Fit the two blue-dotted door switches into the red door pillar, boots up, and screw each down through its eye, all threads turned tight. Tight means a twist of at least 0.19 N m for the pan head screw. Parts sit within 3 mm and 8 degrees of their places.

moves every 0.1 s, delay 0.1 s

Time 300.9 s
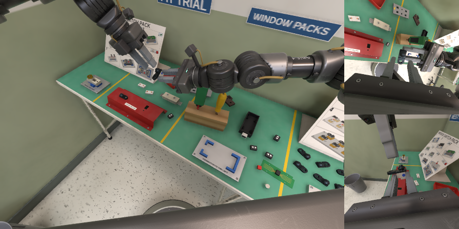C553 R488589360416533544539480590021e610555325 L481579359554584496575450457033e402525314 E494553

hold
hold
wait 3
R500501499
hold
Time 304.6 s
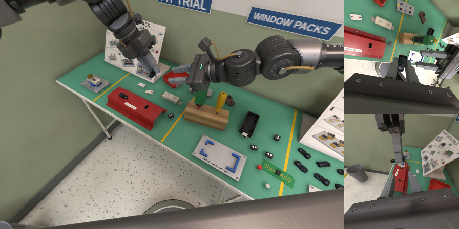C553 R500583352418544537526472592035e618545319 L484585358544590496579459455021e409525316 E494553

R531469471504481472500 L486554503502504518500
R530467473504482473500 L482563508503504517500
R527469475504483474500 L479566511503503516500
R523474478504483475500 L477564512503503515500
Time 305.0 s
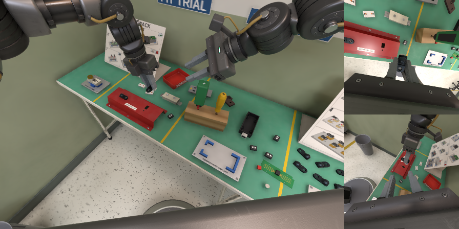C553 R512572342431569521492463593035e621522312 L479606360522597497583479449021e418528319 E494553

R518479482504484476500 L474562513502503515500e524526508
R513485487503486479500 L476553512502503513500
R508491492502489484500 L482542510502502510500
R505496496501493490500 L489528506502501506500
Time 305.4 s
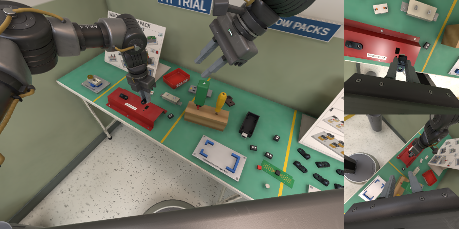C553 R519564335450586513464465586035e615506307 L470628365504600499584496445021e427538323 E494553

R502499498501497495500
L499503501
hold
hold
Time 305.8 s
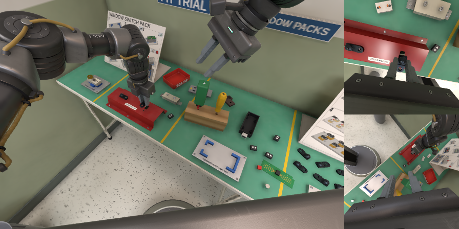C553 R520564335455588512458467584035e611502307 L468633366500600500583500445021e429542323 E494553

hold
L500503500
L500507500500499500500
R500500500 L500510500
L500509500
